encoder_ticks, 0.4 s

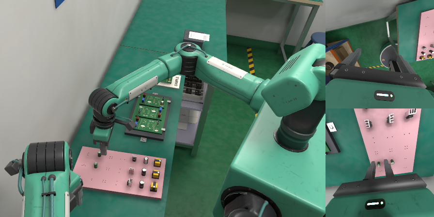R joints 90 13 -93 89 -90 87 -127, 572 38 70, -1 0 -100, -41 91 0, 26. L joints 109 75 -90 122 104 -103 49, 440 377 223, 0 0 -100, 0 -100 0, 110. Torso joints 544. Camera 109 632 915, 31 -69 -65, -86 -49 11
3069,2191,989,3064,1023,3038,599,26,3291,2905,1027,3440,3235,874,2603,110,544

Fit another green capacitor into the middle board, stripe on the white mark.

3058,2117,987,2994,1015,3030,604,26,3291,2904,1027,3441,3236,874,2604,110,544
